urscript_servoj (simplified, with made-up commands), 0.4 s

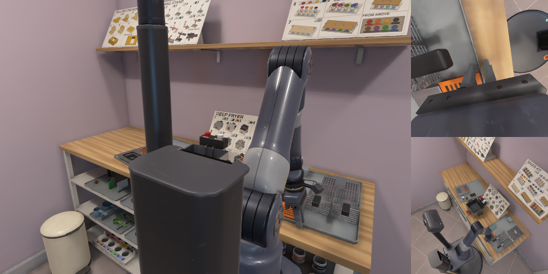R joints -4 38 112 -28 33 116, 403 -36 20, 1 -26 -97, -100 -4 0, 21. Torso joints 505. Base. Camera -371 -178 563, 78 55 -31, 58 -82 0
servoj([-0.0626, 0.6700, 1.9598, -0.4967, 0.5766, 2.0215])
rq_move(206)
set_torso([0.505])
set_base([0.000, 0.000, 0.0000])

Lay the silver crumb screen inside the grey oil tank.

rq_move(255)
